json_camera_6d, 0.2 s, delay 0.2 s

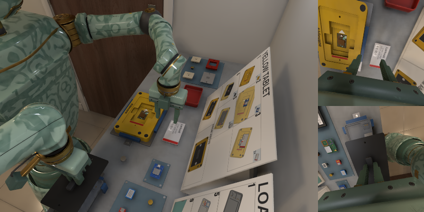R -213 183 500, 0 71 70, -93 -25 26, 15. L 27 37 674, -1 72 69, 93 26 -26, 54. Camera 565, -1 -71 -70
{"right": {"position": [-0.213, 0.183, 0.500], "rotation": [-0.362, 0.654, -0.664, -0.932, -0.252, 0.260], "gripper": 0.015}, "left": {"position": [0.027, 0.037, 0.674], "rotation": [0.367, -0.641, 0.674, 0.930, 0.259, -0.260], "gripper": 0.054}}

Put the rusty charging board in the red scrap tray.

{"right": {"position": [-0.213, 0.182, 0.501], "rotation": [-0.362, 0.653, -0.665, -0.932, -0.252, 0.261], "gripper": 0.007}, "left": {"position": [-0.051, 0.005, 0.714], "rotation": [0.366, -0.642, 0.674, 0.931, 0.263, -0.255], "gripper": 0.028}}
